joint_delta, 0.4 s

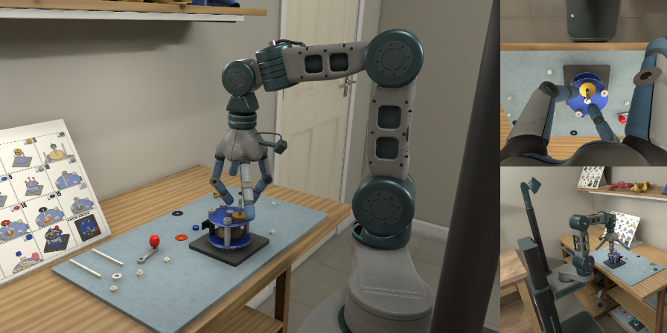R joints 64 -78 -5 112 0 72 -31, 424 -72 132, 1 0 -100, 70 71 1, 28, tips 0 -24 158, 124 0 138, 0 23 158, -124 0 138. Torso joints 521. Base. Camera -105 641 507, 55 -77 -32, -81 -58 2

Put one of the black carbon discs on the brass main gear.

R505641594352505560371505t500498500i500500500m500503500r500500500 B500500500
